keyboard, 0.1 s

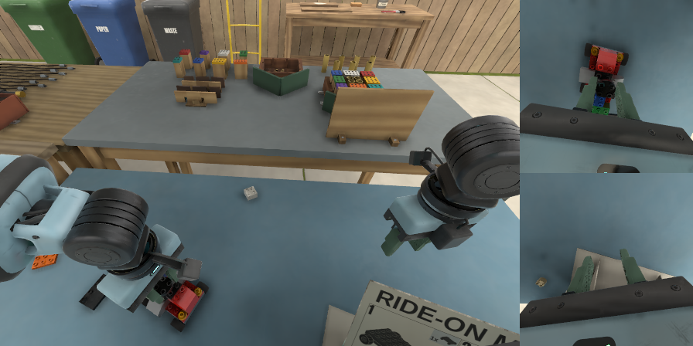R 252 375 187, 0 100 0, 98 0 17, 45. L -175 444 141, 0 100 0, -46 0 -89, 31. Base. Head -7 46. Camera 1296, 0 72 70, 100 0 0

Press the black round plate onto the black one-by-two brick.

L> x30
